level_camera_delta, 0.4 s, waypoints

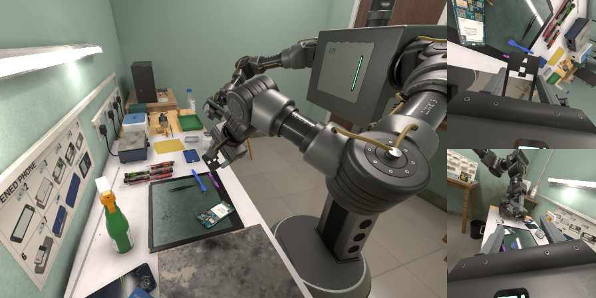R -35 282 804, 3 -2 -100, -81 -59 -1, 75. L -17 330 564, -31 79 53, -55 -60 58, 63. Camera 521, 0 48 88, 100 0 0

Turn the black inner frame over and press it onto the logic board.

R490540581532525464500 L500570470447490498498
